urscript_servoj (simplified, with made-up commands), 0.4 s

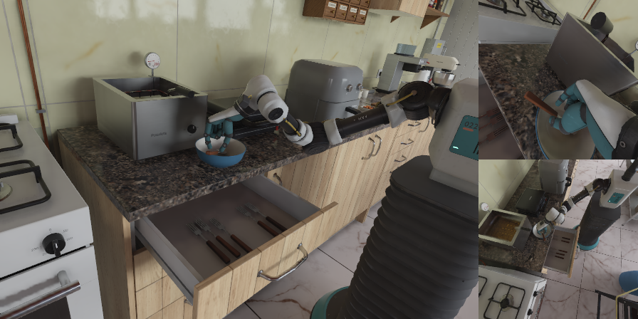R joints 34 46 95 16 -97 56, 510 -558 216, 12 3 -99, 49 -87 3, 13, tips 15 27 125, 15 67 125, 6 43 74, -10 40 66, -21 40 59. Torso joints 297. Camera 1051 79 577, -65 -63 -43, -73 67 11
servoj([0.5850, 0.8055, 1.6597, 0.2799, -1.6912, 0.9739])
rq_move(220)
set_thumb([0.015, 0.027, 0.125])
set_index([0.015, 0.067, 0.125])
set_middle([0.006, 0.043, 0.074])
set_ring([-0.010, 0.040, 0.066])
set_little([-0.021, 0.040, 0.059])
set_torso([0.297])

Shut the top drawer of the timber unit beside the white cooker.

servoj([0.6524, 0.7757, 1.7296, 0.2799, -1.6747, 0.8920])
rq_move(208)
set_thumb([0.015, 0.024, 0.124])
set_index([0.015, 0.070, 0.125])
set_middle([0.006, 0.044, 0.074])
set_little([-0.021, 0.039, 0.060])
